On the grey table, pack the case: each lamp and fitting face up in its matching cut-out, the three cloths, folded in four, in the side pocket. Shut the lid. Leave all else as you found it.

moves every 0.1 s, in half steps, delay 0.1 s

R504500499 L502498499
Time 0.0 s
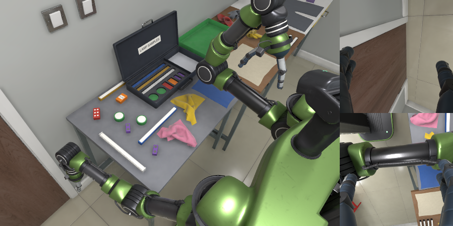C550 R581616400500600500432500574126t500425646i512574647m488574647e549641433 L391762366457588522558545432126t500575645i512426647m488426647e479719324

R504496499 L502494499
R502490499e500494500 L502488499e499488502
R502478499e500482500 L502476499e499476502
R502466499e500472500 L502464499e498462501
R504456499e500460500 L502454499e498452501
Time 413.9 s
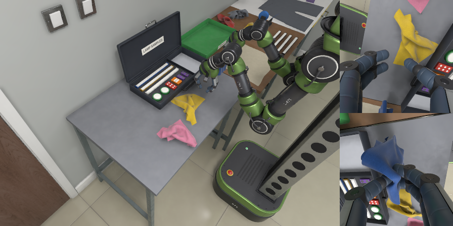C550 R591685519487598512575518436000t500489645i512503647m488503647e675691489 L550685452500600501408499540024t500521646i512480647m488480647e613693409

Re474526505 Le476526519
Re478520504 Le482520516
hold
R504500499e488510503 Le490510509
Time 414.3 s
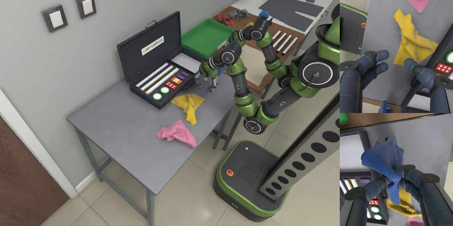C550 R591685519487598512575518436000t500489645i512503647m488503647e671695489 L550685452500600501408499540024t500521646i512480647m488480647e610696412

hold
hold
R502500499
hold
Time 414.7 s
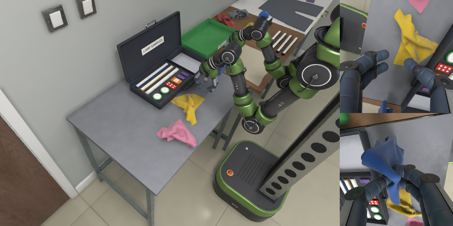C550 R591686519487598512574518436000t500489645i512503647m488503647e670696489 L550685452500600501408500540024t500521646i512480647m488480647e609697412

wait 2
R493502506498500499500
R483502513
R468506526497500497500
R454508536497498497500 L502500499
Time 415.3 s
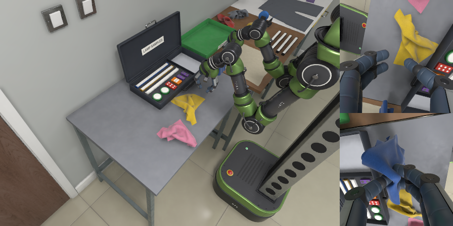C550 R589686521488599511575516435000t500489645i512503647m488503647e668695491 L550685452500600501408500540024t500521646i512480647m488480647e609697412

R442510544497498497500
R437510550497500497500
R435512550494500495500
R437512550
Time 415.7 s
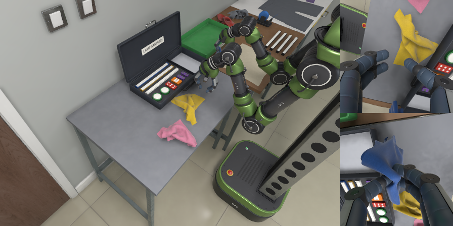C550 R578688529491599508575512435000t500489645i512503647m488503647e659691495 L550685452500600501408500540024t500521646i512480647m488480647e609697412

R441512548494498495500
R443514546
R446514543496498495500
R449516540496498495500
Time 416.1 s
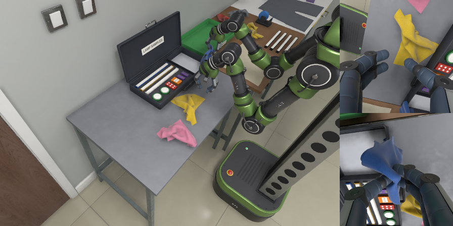C550 R568691538494600505576508436000t500489645i512503647m488504647e651686500 L550685452500600501408500540024t500521646i512480647m488480647e609697412

R453516539494498495500
R456518536495498497500
R465524529497498497500
R473530522497500497500
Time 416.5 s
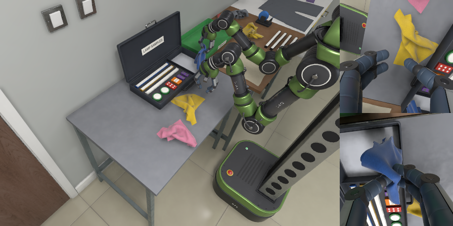C550 R560694544497600502577503437000t500489645i512503647m488504647e645682504 L550685452500600501408500540024t500521646i512480647m488480647e609697412

R484534515497500497500
R490534509497500497500
R497528503
R498522501
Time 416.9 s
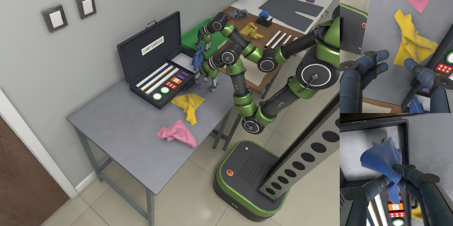C550 R557700546500600500577500437000t500489645i512503647m488504647e644680505 L550685452500600501408500540024t500521646i512480647m488480647e609697412

R500512500
hold
hold
hold
hold
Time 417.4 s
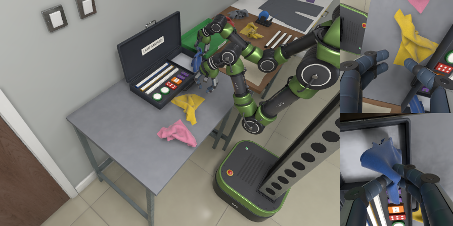C550 R557702546500600500577500437000t500489645i512503647m488504647e644681505 L550685452500600501408500540024t500521646i512480647m488480647e609697412

hold
R504502499498500499500
R504506499497500497500
R504514499494500493500
R505522496493500492500
R505528496490500488500
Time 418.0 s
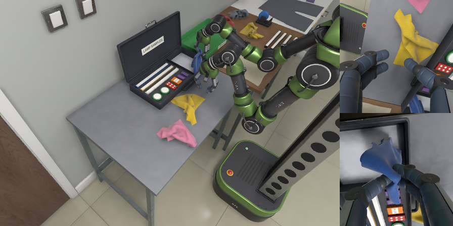C550 R557704546503600497577496437000t500489645i512503647m488504647e643680506 L550685452500600501408500540024t500521646i512480647m488480647e609697412

R505528496490500488500
R502526501491500490500
R497522505494500493500
R490518509
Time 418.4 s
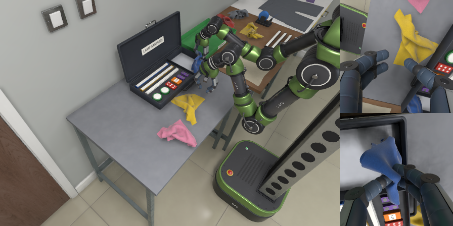C550 R557709546510599492577487437000t500489645i512503647m488504647e642678507 L550685452500600501408500540024t500521646i512480647m488480647e609697412

R483512513500500500500
R480510516
R478508519503500503500
R478508519503500503500
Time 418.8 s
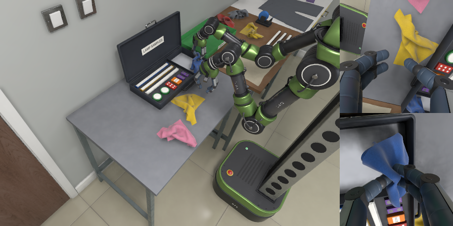C550 R554712548510599492577487437000t500489645i512503647m488504647e639676509 L550685452500600501408500540024t500521646i512480647m488480647e609697412

R478508519503500503500
R478508519503500503500
R478510517504500505500
R478512517
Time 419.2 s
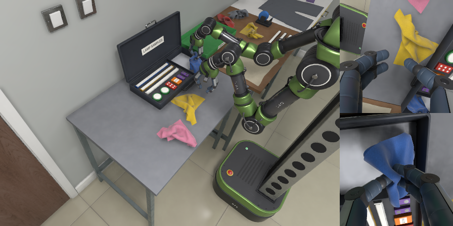C550 R550714552508599493577490437000t500489645i512503647m488504647e637673510 L550685452500600501408500540024t500521646i512480647m488480647e609697412

R478510517504500505500
R478510519
R478512519503500503500
R478512519503500503500
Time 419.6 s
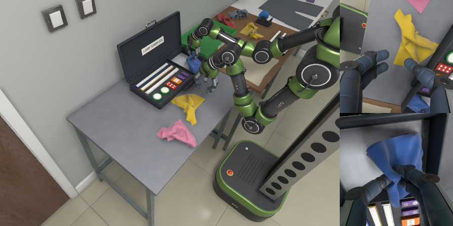C550 R545716555506600495577492437000t500489645i512503647m488504647e634670512 L550685452500600501408500540024t500521646i512480647m488480647e609697412

R480514516504500505500
R482516516
R482516516
R482518516503500503500
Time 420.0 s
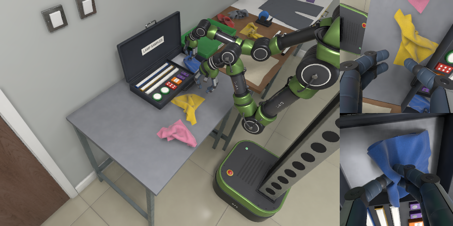C550 R541719558504600496577494437000t500489645i512503647m488504647e632667513 L550685452500600501408500540024t500521646i512480647m488480647e609697412

R482520516
R484520515503500503500
R484520515501500504500
R483520513501500504500
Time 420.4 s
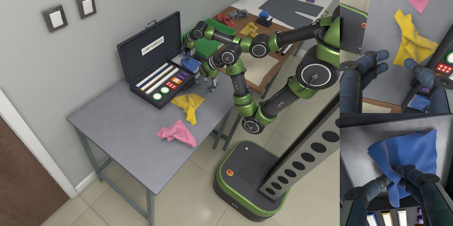C550 R538723561503600498577496437000t500489645i512503647m488504647e629663515 L550685452500600501408500540024t500521646i512480647m488480647e609697412

R485520513
R486520510
R488520510502500501500
R490520509
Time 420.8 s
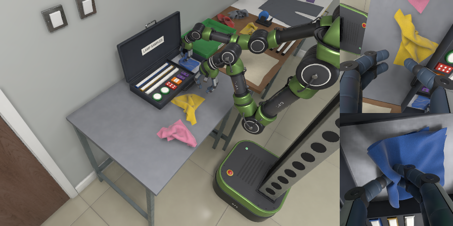C550 R535727563502600498577497437000t500489645i512503647m488504647e625657517 L550685452500600501408500540024t500521646i512480647m488480647e609697412

R492518509
R495514506
R499510502
hold
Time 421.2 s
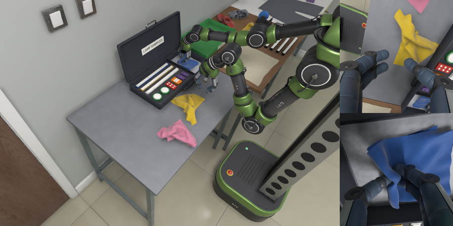C550 R533730565502600499577498437000t500489645i512503647m488504647e622651519 L550685452500600501408500540024t500521646i512480647m488480647e609697412

hold
hold
hold
hold
hold
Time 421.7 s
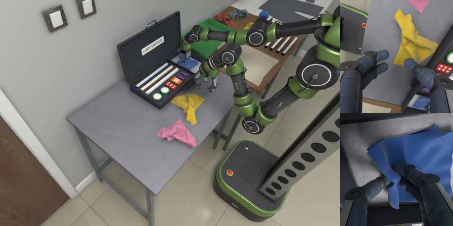C550 R533730565502600499577498437000t500489645i512503647m488504647e621650519 L550685452500600501408500540024t500521646i512480647m488480647e609697412

Rt500508496i500493497m500494497
Rt500498499i500506499m500506499
Rt500486500i500520500m500518500
R502500499t500482501m500518500
Rt500484501i500524500m500521501
Rt500492500i500520500m500517500
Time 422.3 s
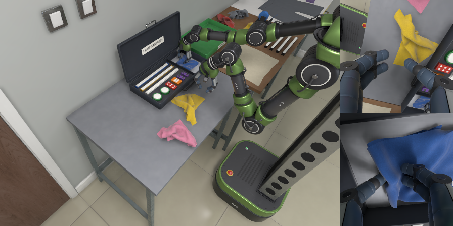C550 R533730565502600499577498437030t500473645i512521646m488520646e621649519 L550685452500600501408500540024t500521646i512480647m488480647e609697412

Ri500516499m500514500
Ri500508500m500510500
Ri500498500
Ri500494501m500503500
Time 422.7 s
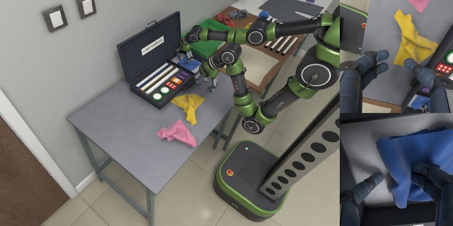C550 R533730565502600499577498437046t500471645i512534646m488534646e621648519 L550685452500600501408500540024t500521646i512480647m488480647e609697412

R506496498m500500501
Rm500499501
R504496499i500497500m500496500
Rm500495500
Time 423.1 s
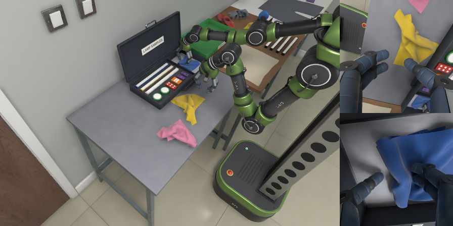C550 R533730565502600499577498437043t500471645i512529647m488533647e621649519 L550685452500600501408500540024t500521646i512480647m488480647e609697412

R502494501i500498500m500494500
Ri500499500m500496500
R504494501m500498500
R504492499501500502500i500501500
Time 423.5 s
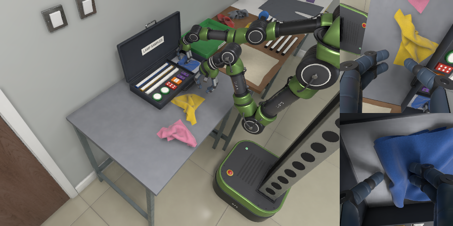C550 R533730565502600499577498437040t500471645i512527647m488528647e620647520 L550685452500600501408500540024t500521646i512480647m488480647e609697412

hold
R504492499
R504492499501500502500
R502492499
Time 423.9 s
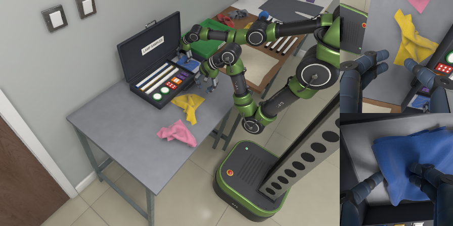C550 R532729565501600499577499437040t500471645i512528647m488528647e621649519 L550685452500600501408500540024t500521646i512480647m488480647e609697412

R504494499
R502494499
hold
hold
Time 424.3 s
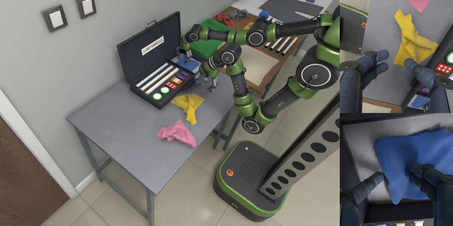C550 R532728565501600499577499437040t500471645i512528647m488528647e621649519 L550685452500600501408500540024t500521646i512480647m488480647e609697412

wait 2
R506496498
R506494498
R506490498501500502500
R505482496
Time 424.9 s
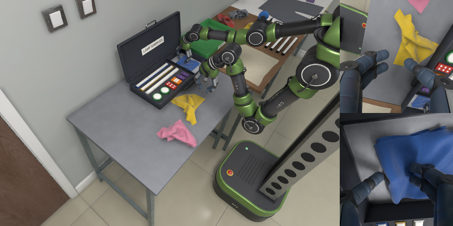C550 R532728565501600499577499437040t500471645i512528647m488528647e622651519 L550685452500600501408500540024t500521646i512480647m488480647e609697412

R509472495502500501500
R511462495
R514454492502500501500
R519446488501502504500
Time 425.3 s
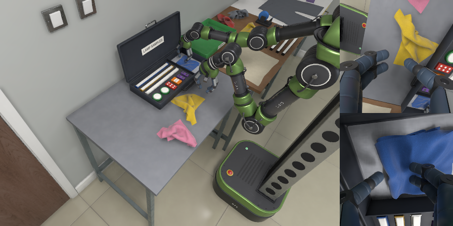C550 R533723565499600500577501437040t500471645i512528647m488528647e626658517 L550685452500600501408500540024t500521646i512480647m488480647e609697412

R528438483503504503500
R540430480503504503500
R547422476503504503500
R549420475503504503500
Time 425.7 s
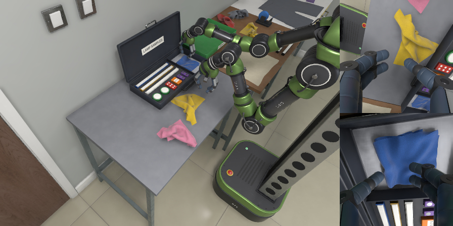C550 R537712562497600502576504435040t500471645i512528647m488528647e632668513 L550685452500600501408500540024t500521646i512480647m488480647e609697412

R547424476503506503500
R541434477
R530450483
R520468490500502500500
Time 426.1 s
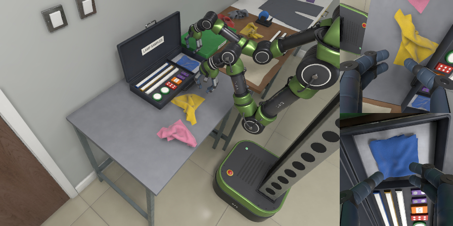C550 R545700558495600504574507433040t500471645i512528647m488528647e637673511 L550685452500600501408500540024t500521646i512480647m488480647e609697412

R511484495
hold
hold
hold
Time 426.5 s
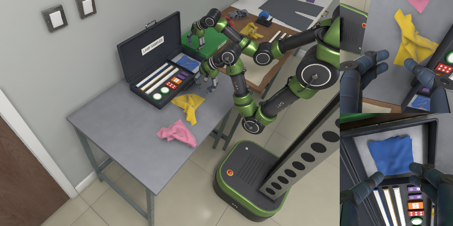C550 R547697557495600504574507433040t500471645i512528647m488528647e637673510 L550685452500600501408500540024t500521646i512480647m488480647e609697412

hold
hold
hold
R500496500
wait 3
R501506502502500501500t500504500i500496500m500496500
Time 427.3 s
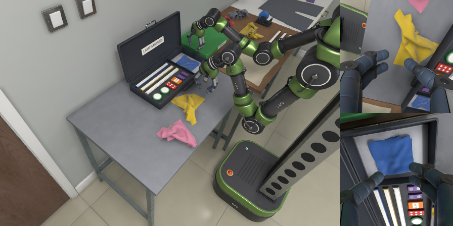C550 R546697557495600504574507433040t500471645i512528647m488528647e637673510 L550685452500600501408500540024t500521646i512480647m488480647e609697412

R497516503504498505500i500495500m500495500
R493530504507498508500t500504500i500495500m500495500
R487542506510496514500t500504500i500495500m500495500
R485554506515496516500t500504500i500495500m500495500
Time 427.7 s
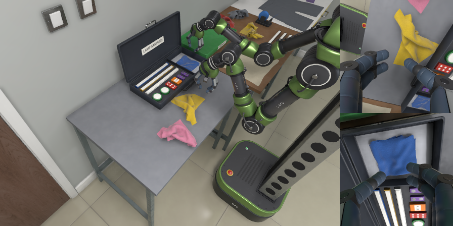C550 R545701558491599507574512434030t500475645i512523647m488523647e639675509 L550685452500600501408500540024t500521646i512480647m488480647e609697412

R481560508516496518500t500504500i500495500m500495500
R481562508516496518500t500504500i500495500m500495500
R482560509516496518500t500504500i500495500m500495500
R484558509513496517500t500504500i500495500m500495500
